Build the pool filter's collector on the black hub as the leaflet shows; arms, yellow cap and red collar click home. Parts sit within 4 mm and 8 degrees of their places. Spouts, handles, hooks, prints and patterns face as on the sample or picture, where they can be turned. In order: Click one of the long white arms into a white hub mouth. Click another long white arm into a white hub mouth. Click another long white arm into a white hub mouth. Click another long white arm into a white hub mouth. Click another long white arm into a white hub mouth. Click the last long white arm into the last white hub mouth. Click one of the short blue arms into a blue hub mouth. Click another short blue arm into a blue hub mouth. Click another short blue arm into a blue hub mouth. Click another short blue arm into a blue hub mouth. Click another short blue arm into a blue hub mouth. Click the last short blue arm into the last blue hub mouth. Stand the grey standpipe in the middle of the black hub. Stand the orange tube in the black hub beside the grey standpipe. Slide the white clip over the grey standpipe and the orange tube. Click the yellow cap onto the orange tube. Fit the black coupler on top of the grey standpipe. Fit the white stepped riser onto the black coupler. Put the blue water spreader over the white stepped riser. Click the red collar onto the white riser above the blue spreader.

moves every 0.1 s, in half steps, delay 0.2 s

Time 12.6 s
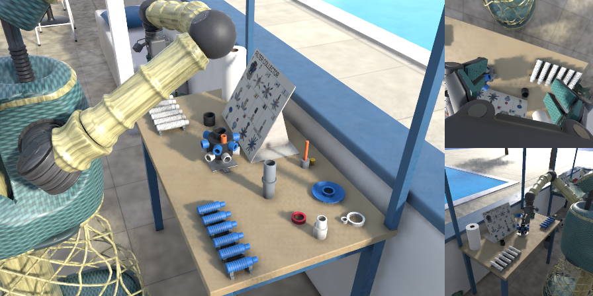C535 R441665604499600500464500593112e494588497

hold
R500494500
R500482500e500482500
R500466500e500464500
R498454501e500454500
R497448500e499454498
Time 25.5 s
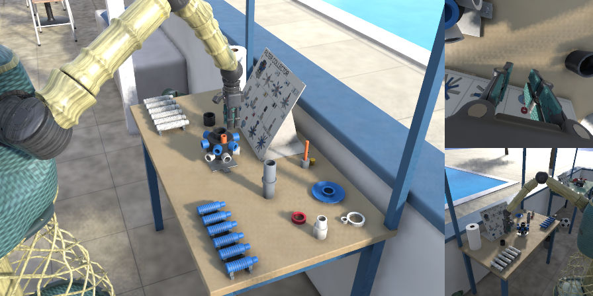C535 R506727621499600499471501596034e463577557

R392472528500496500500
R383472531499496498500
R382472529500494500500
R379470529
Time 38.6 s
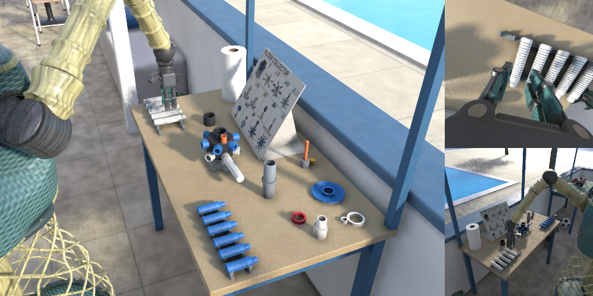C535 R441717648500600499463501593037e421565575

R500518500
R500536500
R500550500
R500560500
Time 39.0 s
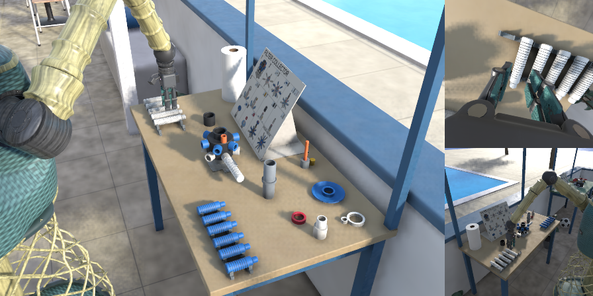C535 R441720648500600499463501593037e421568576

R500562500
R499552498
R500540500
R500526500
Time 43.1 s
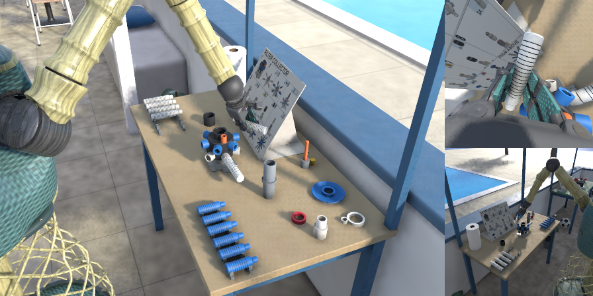C535 R525706577524586545460551424027e457551536

R524568479507468496500
R508576501504484499500
R499570511502494499500
R496554514e529544509
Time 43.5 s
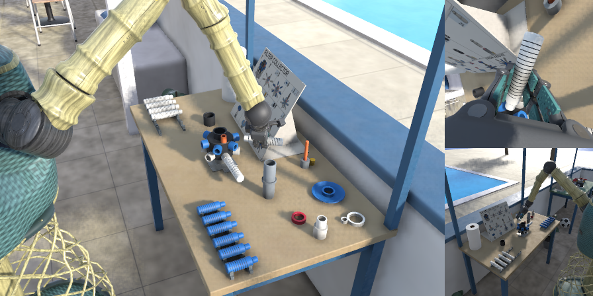C535 R534718568510582557487557419027e475565530

R494536511500500500500
R495520507
R498508504
hold
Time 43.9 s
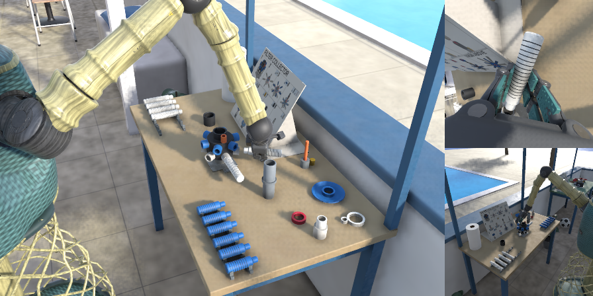C535 R533729570509582557488558419027e479571531

hold
hold
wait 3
R497498500
hold
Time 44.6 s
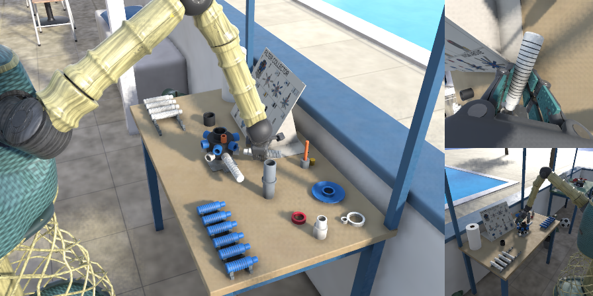C535 R533730570509582557488558419027e479572532

hold
R498498501
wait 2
R493498501
R484498503
R479498503
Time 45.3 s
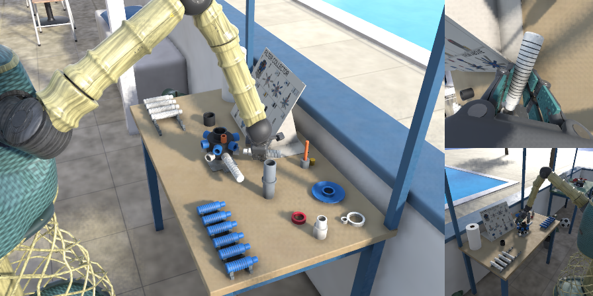C535 R533730571509582557488558419027e479572532

R476498503
R476500503
R477500504
R477498504
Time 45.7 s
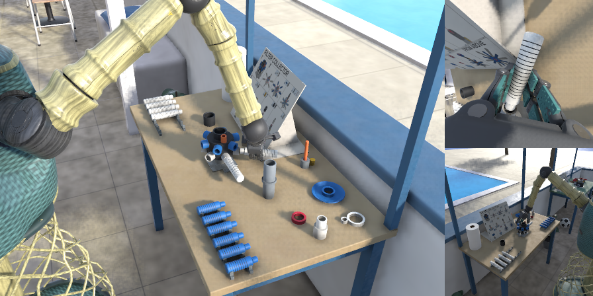C535 R528730571509582557488558419027e477570533

R477498504
R481498503
R481500503
R481500503
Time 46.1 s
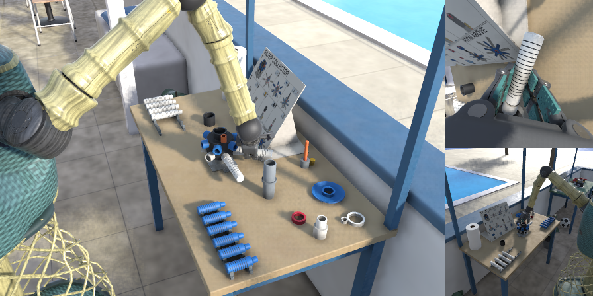C535 R525729572509582557488558419027e476569534

hold
hold
R491500502
R500500500
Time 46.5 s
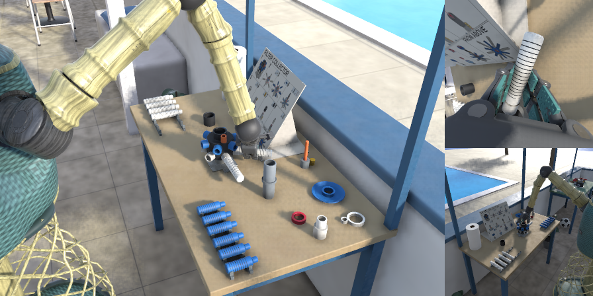C535 R525729572509582557488558419027e476569534

R502500499
hold
hold
hold
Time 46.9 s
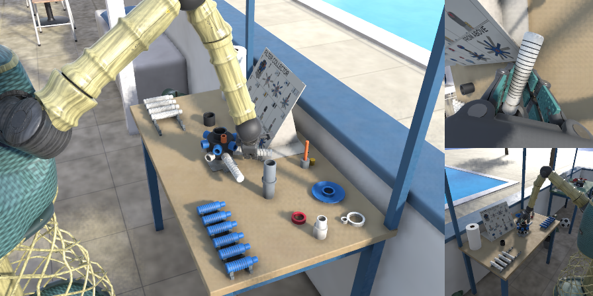C535 R525729572509582557488558419027e476569534

hold
R500500500500500500510
R498498501
R498496501
R497494500
R498490494e502492487
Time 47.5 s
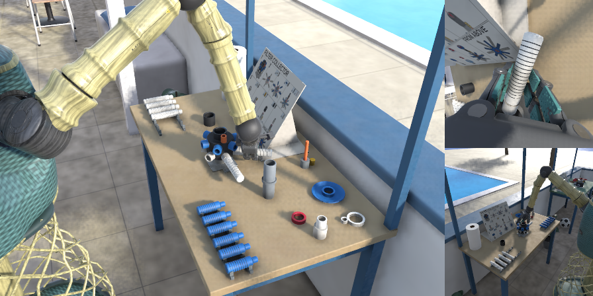C535 R525729572509582557488558419037e476569534

R497482487
R496468477
R493454471498500501500
R495442473493500501500
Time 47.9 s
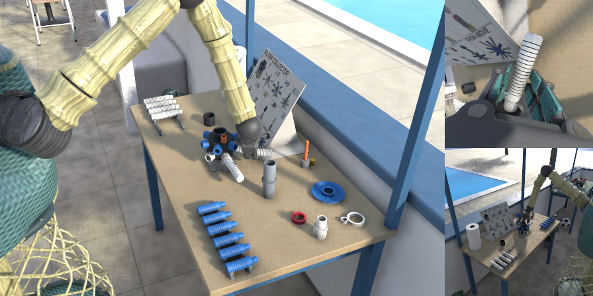C535 R524726570509582557488558419037e475565530

R495438476487500501500
R497438484479500503500
R498436494473500505500
R498430501467500505500e399466573
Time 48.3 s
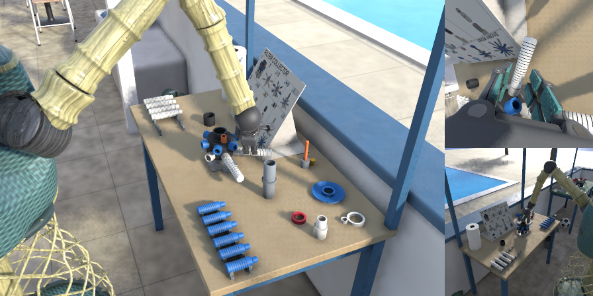C535 R523714564508585552488552416037e464554531

R498426501463498506500e396474572
R500426497463500506500e397490580
R500426497464500505500e393508594
R499432498466500503500e403522590
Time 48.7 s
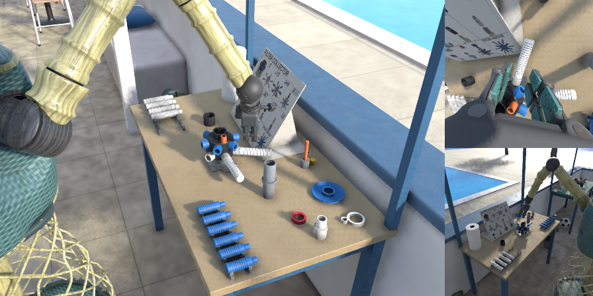C535 R523701564505594533486533407037e449549542

R498442501469500504500
R500454500476500505500
R502464499481500503500
R502476499489500502500
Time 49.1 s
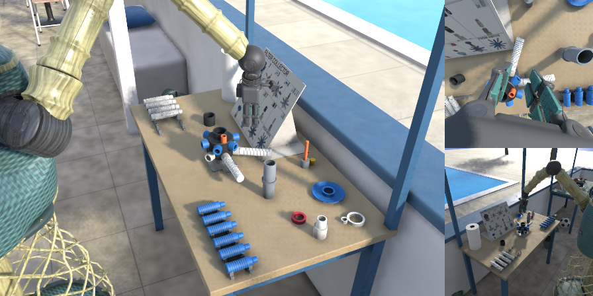C535 R523684563502600507485507401037e426553562

R498486501493500501500
R498494501496500501500
hold
hold
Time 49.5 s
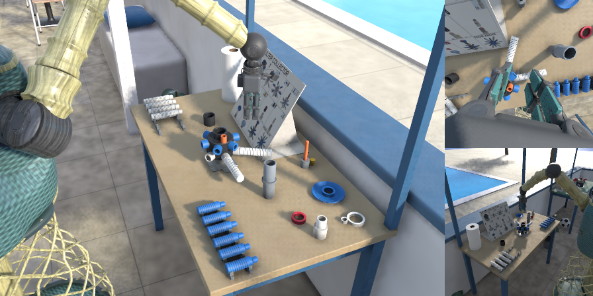C535 R524679563500600499485499401037e423555566

hold
hold
hold
R500502503
R498508513503502500500
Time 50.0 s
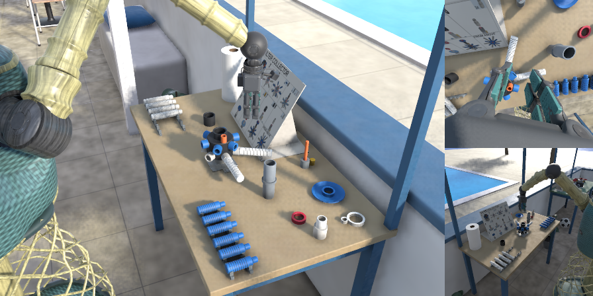C535 R524680563500600499485499401037e423555566

R494514527507506499500e503500497
R490522540510508499500e505498496
R486528554513512499500e509500498
R483536568516516500500e510502499
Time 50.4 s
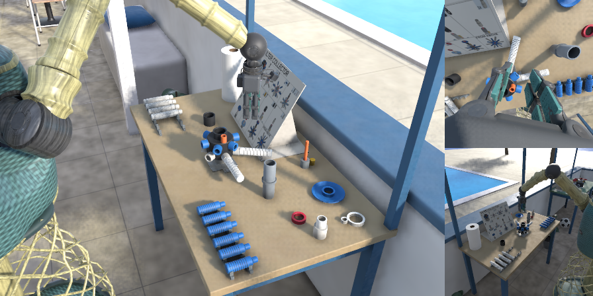C535 R523681566500600501483501401037e423556566

R476540582520518501500e511502498
R471542594524522503500e514504495
R466542604525526505500e516502494
R457542612527532506500e519504494
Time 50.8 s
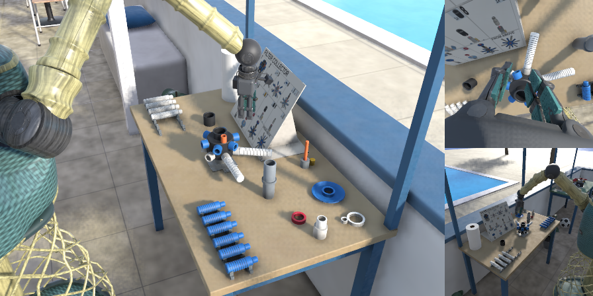C535 R519690583501599515471514405037e426557566

R449540621528536510500e519502494
R441536626530540513500e522504492
R433532630530544516500e523502490
R425526630530548522500e523504490
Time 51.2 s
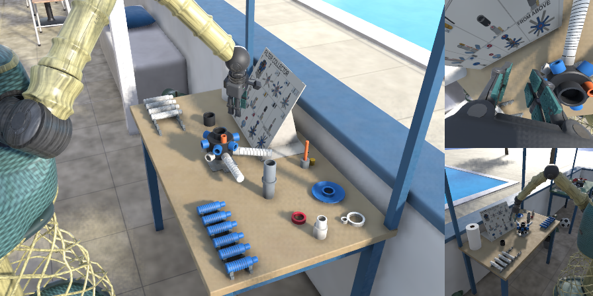C535 R510700608501594533447529420037e429558565

R417518626528550526500e526504490
R408512623525554531500e528504489
R401504618524556537500e528504489
R395496613523558541500e526504490
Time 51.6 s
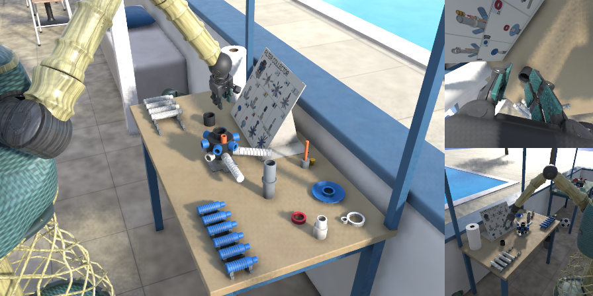C535 R493706635502586551418531451037e433559564

R387490604517558546500e526504488
R382484593511558549500e525504489
R394484579504560547500e522508492
R431492555495558537500e517510498
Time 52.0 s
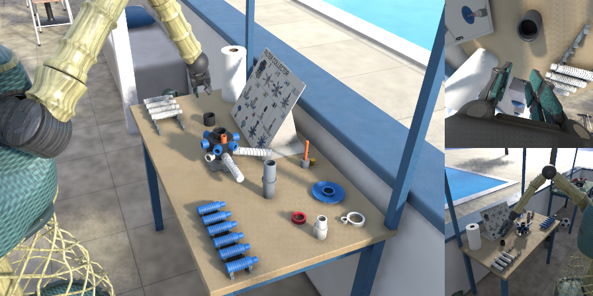C535 R470706659502579561400506495037e438560562

R471508528486552523500
R488514511480548517500
R487514501478544514500
R482510495476542515500
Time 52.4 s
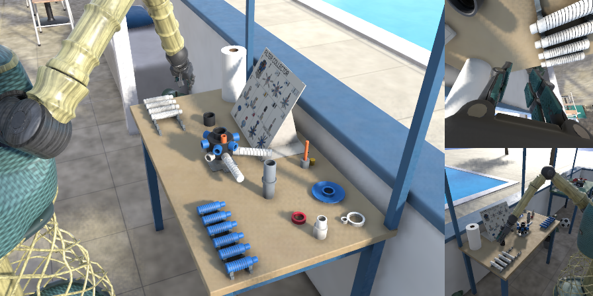C535 R458705669509583555408485537037e441563563

R476508491476540515500
R471506488478536514500
R468504485478534514500
R466498485478532514500e512516505
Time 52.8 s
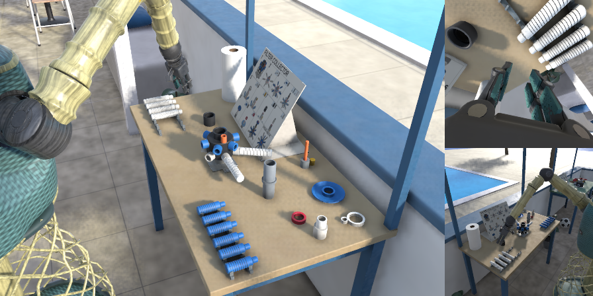C535 R454707668513592538425484564037e443566564

R464496483478528514500e517516501
R467494484479524513500e511514504
R467494484481522511500e507512505
R468494485482518510500e507512505
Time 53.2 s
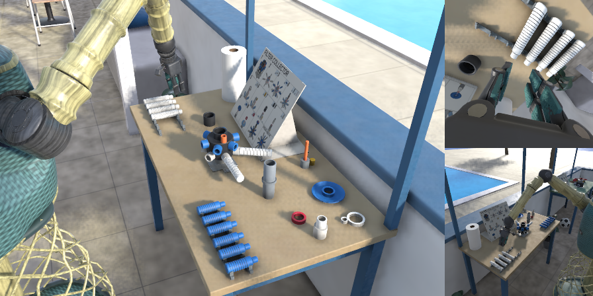C535 R447707665510598519444490582037e444568565

R470492487485516510500e505510503
R475492487487514509500e504506502
R479492492490510506500e504506502
R485494495493506504500e504506502
